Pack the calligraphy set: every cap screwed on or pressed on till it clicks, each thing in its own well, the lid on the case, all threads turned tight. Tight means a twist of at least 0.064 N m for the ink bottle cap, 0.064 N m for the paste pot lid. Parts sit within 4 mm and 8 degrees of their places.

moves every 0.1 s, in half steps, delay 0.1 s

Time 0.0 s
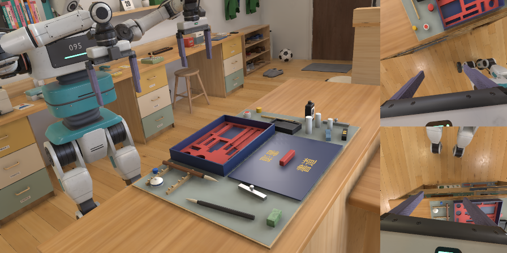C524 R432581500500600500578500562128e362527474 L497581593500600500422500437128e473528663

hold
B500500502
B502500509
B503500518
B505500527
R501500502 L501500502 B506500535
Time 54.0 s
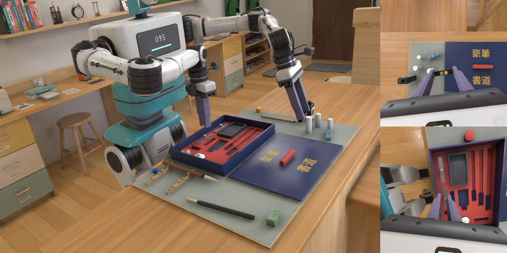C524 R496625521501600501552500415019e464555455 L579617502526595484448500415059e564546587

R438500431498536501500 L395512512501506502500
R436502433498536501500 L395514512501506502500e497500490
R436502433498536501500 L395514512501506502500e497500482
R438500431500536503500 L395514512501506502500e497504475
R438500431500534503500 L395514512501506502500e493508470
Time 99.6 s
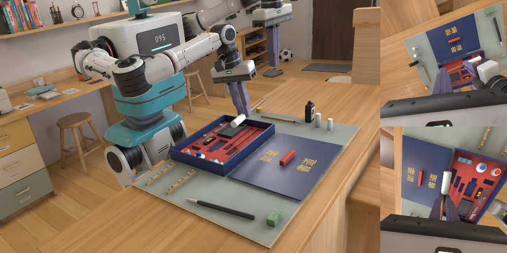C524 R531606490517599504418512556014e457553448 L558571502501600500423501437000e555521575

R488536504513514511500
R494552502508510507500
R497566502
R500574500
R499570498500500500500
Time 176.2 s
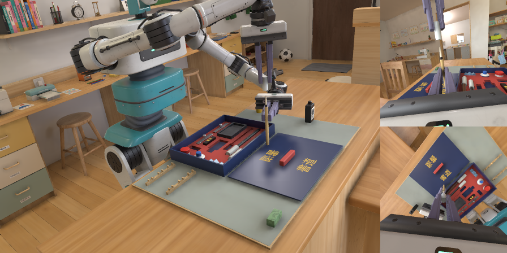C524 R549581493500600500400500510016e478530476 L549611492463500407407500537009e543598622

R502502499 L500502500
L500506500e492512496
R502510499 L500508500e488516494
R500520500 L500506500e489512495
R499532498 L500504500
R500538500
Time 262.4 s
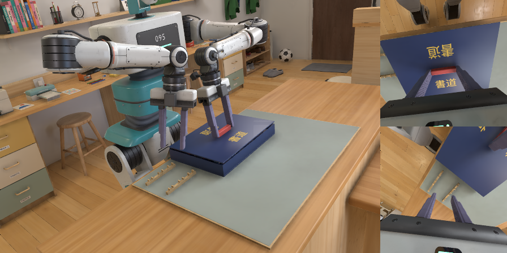C524 R472614464484597481597512479049e423530435 L514625506511599491564500577080e557553567

L500498500
hold
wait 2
L498500501500498500500
L498502501
hold
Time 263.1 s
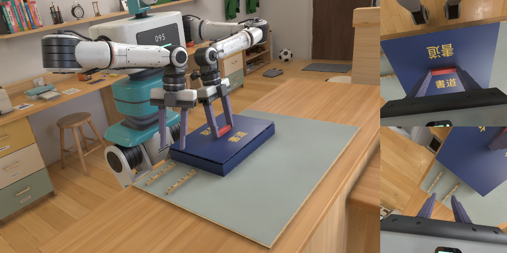C524 R472614464484597481597512479049e423530435 L513626506511599491564500577080e557553567

L500502500
L500504500
L500504500
L500504500
hold
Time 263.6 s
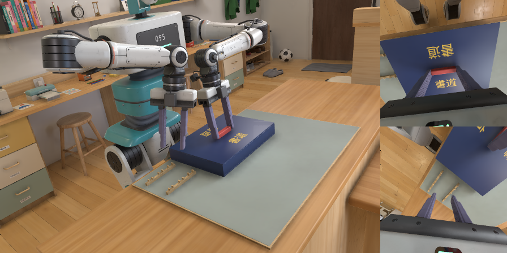C524 R472614464484597481597512479049e423530435 L513627506511599491564500577080e556554567

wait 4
L500502500500500500512
hold
hold
hold
L500496500
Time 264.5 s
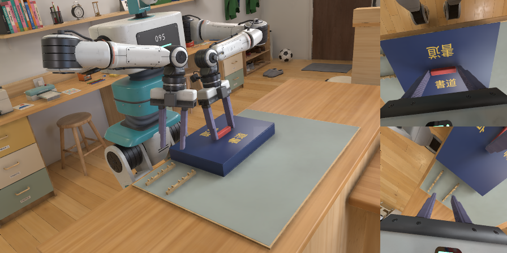C524 R472614464484597481597512479049e423530435 L513627506511599491564500577092e556554567

L498486501
L505476506
L515468514
L528464529501500502500
L543466545502500503500
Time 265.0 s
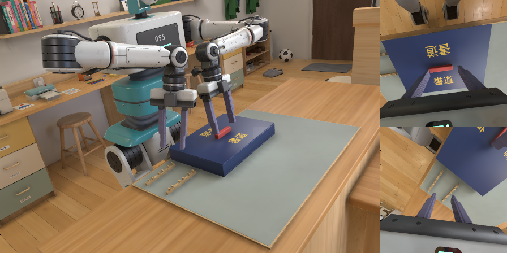C524 R472614464484597481597512479049e423530435 L515621508511599490564500577092e558552569

L558470559504500505500
L567476568505500504500
L569480571505500504500
L570484573505500504500e514482604
L567484568504500505500e505484595
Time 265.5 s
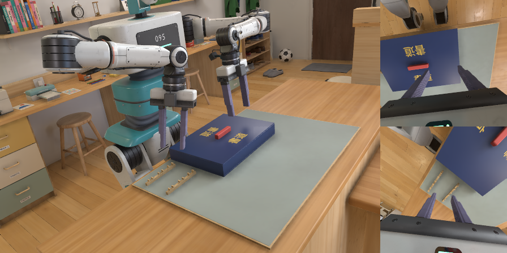C524 R472614464484597481597512479049e423530435 L532614525507600493564500577092e564548592

L559486561505500504500
L545492549504500502500
L530496530
L517498517
hold
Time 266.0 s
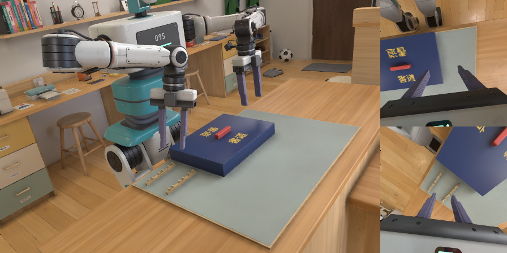C524 R472614464484597481597512479049e423530435 L545612538505600495564500577092e564546613

hold
hold
L500500500501500502500
hold
L500500500500500500500
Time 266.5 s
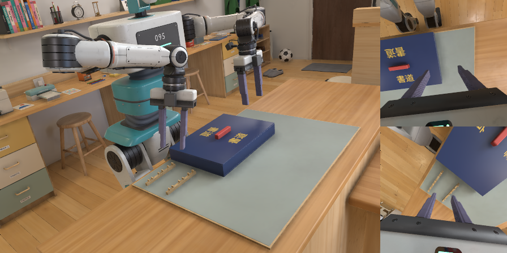C524 R472614464484597481597512479049e423529435 L546612539504600496564500577092e564546614

hold
hold
hold
hold
hold
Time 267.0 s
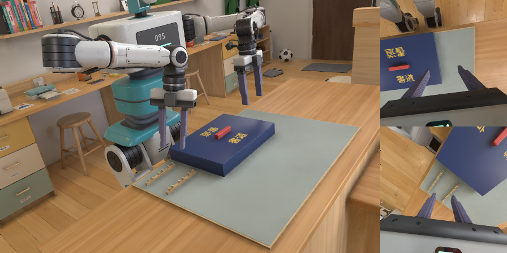C524 R472614464484597481597512479049e423529435 L546612539504600496564500577092e564546614

hold
hold
hold
hold
hold
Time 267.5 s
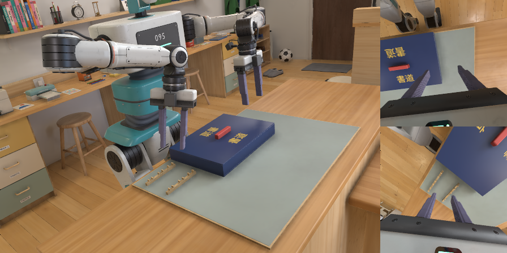C524 R472614464484597481597512479049e423529435 L546612539504600496564500577092e564546614

done
